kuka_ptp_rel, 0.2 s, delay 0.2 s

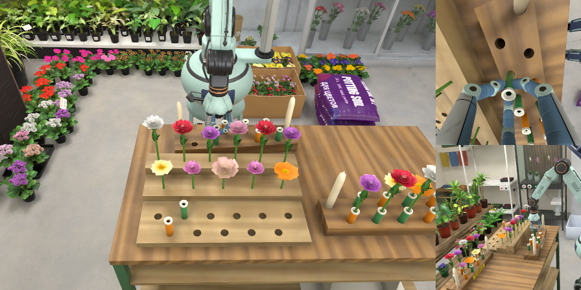R joints 2 20 119 -1 32 -139, 426 -19 101, 5 -1 -100, -74 67 -5, 14, tips 0 -14 146, 14 8 146, -13 8 145. Torso joints 305. Base. Camera 1262 -60 820, -73 4 -69, 3 100 3

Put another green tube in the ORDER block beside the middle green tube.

PTP_REL {A1 -0.01, A2 1.04, A3 0.23, A4 -0.03, A5 -1.28, A6 0.05}
GRIP(0.6)
